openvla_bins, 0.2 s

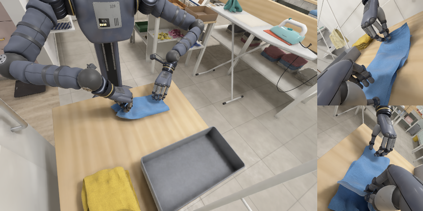R -164 1 664, -15 63 76, 88 -27 39, 0, tips 14 45 123, 21 51 126, 1 50 125, -13 47 122, -27 49 109. L -15 -52 769, -26 83 49, 24 -43 87, 30, tips 15 -24 124, 21 -69 125, 4 -70 125, -13 -70 121, -28 -72 109. Base. Camera 1389, 12 -62 -77

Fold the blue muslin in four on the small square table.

140 118 124 127 126 129 0 128 128 128 128 128 128 128 128 128 128 128 128 128 128 128 128 128 128 128 128 128 91 128 128 128 128 128 128 128 128 128 128 128 128 128 128 128 128 128 128
